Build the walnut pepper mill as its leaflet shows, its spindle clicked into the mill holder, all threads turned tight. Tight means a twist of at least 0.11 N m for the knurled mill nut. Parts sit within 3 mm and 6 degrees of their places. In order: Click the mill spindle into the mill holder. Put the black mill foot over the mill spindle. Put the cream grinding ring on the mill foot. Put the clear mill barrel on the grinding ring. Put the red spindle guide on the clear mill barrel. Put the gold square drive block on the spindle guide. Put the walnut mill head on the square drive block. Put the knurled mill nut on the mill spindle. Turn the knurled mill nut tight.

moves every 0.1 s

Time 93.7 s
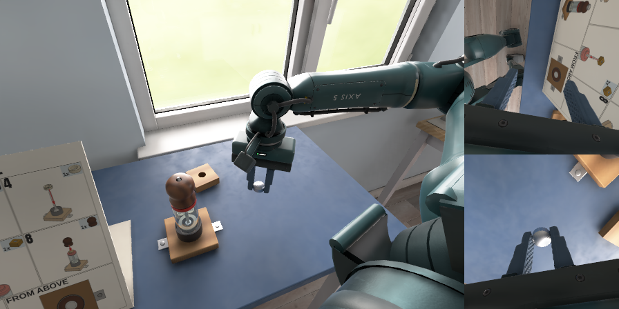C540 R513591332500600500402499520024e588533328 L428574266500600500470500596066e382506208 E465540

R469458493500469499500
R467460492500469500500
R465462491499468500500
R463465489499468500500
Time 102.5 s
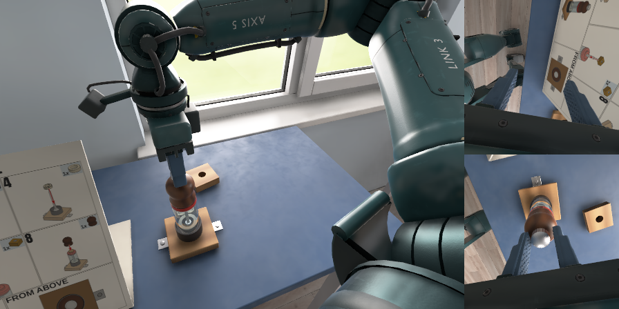C540 R477569318500600500451500587032e549511336 L428574266501600500470500596066e382505208 E465540

R500500500500443500500e499509504
R500500500500443500500
R500500500500442500500
R500501500500442500500e498509503
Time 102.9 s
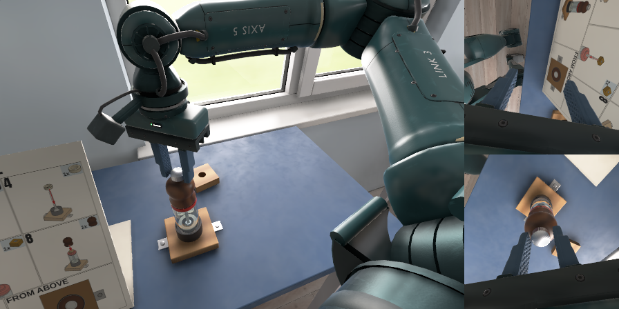C540 R477569318500600500402500521032e549516338 L428574266500600500470500596066e382506208 E465540

R500500500501443500500
R500500500501443500500
R500500500500443499500
R500500500500443499500e498507502
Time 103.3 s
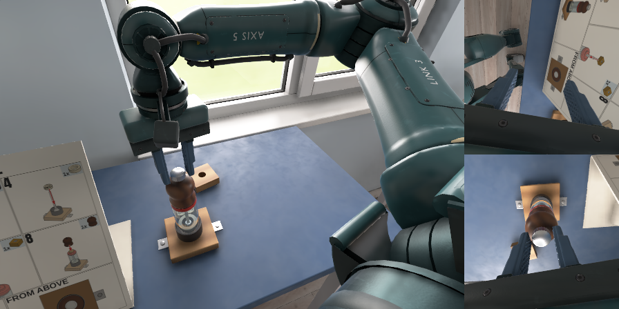C540 R477569318500600500419500441032e549520339 L428574266500600500470500596066e382506208 E465540

R500500500500442500500
R500500499500444500489
R500500500500462500500
R500500500501484500500
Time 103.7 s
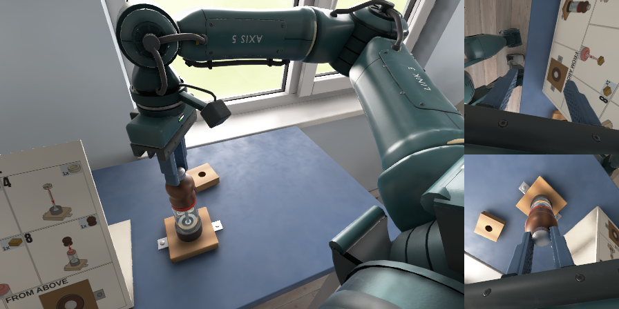C540 R477569318500600500480500402025e548523340 L428574266500600500470500596066e382505208 E465540

hold
R500500501500502500500
R500500501500520500494e501495499
R500500501500543500500
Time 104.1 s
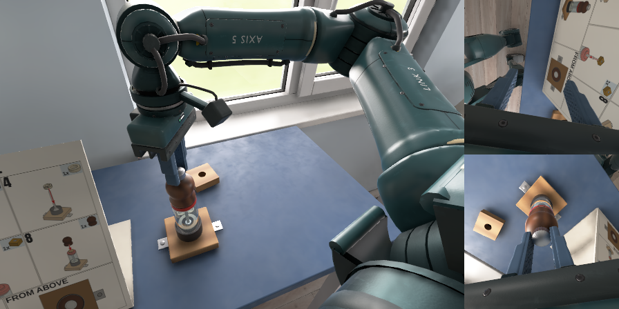C540 R477569318500600500473500404025e548522340 L428574266500600500470500596066e382505208 E465540

R500501500500557500500e502489497
R500501500500559500500
R500501500500560500500
R500501500500559501500e502491497
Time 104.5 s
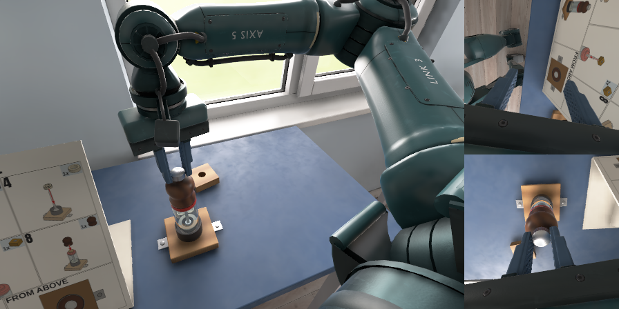C540 R477569318500600500410500457025e548518339 L428574266500600500470500596066e382505208 E465540

R500501500500560501500
R500501500499558501500e502489496
R499501500499547500500
R499501500500531500500
